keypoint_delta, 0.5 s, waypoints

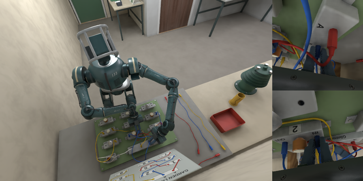R -61 945 303, 20 75 -63, 94 2 33, 12. L 24 945 219, -58 76 -31, 48 0 -88, 12. Base. Camera 1005, -7 80 59, 100 9 0

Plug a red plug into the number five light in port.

R500499501486498493514499503 L500498500508500488494500515 B500500500
